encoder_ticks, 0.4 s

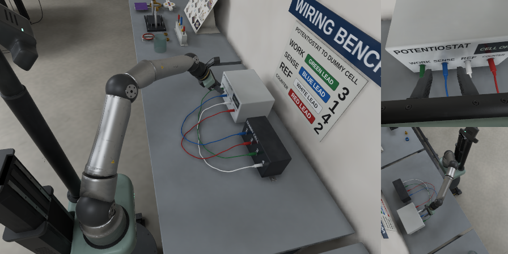R joints -68 43 -32 68 -18 42 59, 601 480 103, 72 0 -70, 0 -100 -1, 44. Torso joints 365. Base. Camera 222 -343 796, 19 64 -74, 97 -22 7
1277,2536,1686,2827,1847,2529,2725,44,365,0,0,2048

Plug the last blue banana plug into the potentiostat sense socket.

1233,2453,1681,2799,1833,2644,2701,44,365,0,0,2048
